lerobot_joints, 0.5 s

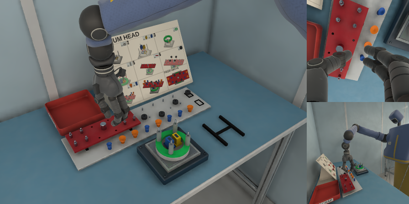R joints 111 7 -120 87 -66 24 -34, 802 64 119, -5 -3 -100, -93 -37 5, 25, tips 0 -25 176, 15 23 178, -15 23 178. Torso joints 661. Base. Camera 101 261 755, 70 -35 -63, -45 -89 0
{"j1.pos": 111.1, "j2.pos": 7.3, "j3.pos": -119.6, "j4.pos": 87.0, "j5.pos": -66.4, "j6.pos": 24.4, "j7.pos": -33.5, "grip.pos": 16, "thumb_x.pos": 0.0, "thumb_y.pos": -24.5, "thumb_z.pos": 176.5, "index_x.pos": 15.2, "index_y.pos": 22.7, "index_z.pos": 178.3, "middle_x.pos": -15.2, "middle_y.pos": 23.2, "middle_z.pos": 177.9, "t1.pos": 660.7, "forward.pos": 0.0, "left.pos": 0.0, "turn_left.pos": 0.0}

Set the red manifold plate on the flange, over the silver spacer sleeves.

{"j1.pos": 107.6, "j2.pos": 2.8, "j3.pos": -121.4, "j4.pos": 77.0, "j5.pos": -65.2, "j6.pos": 25.1, "j7.pos": -37.6, "grip.pos": 16, "thumb_x.pos": 0.0, "thumb_y.pos": -24.6, "thumb_z.pos": 176.4, "index_x.pos": 15.2, "index_y.pos": 22.5, "index_z.pos": 178.3, "middle_x.pos": -15.2, "middle_y.pos": 23.3, "middle_z.pos": 177.8, "t1.pos": 660.9, "forward.pos": 0.0, "left.pos": 0.0, "turn_left.pos": 0.0}
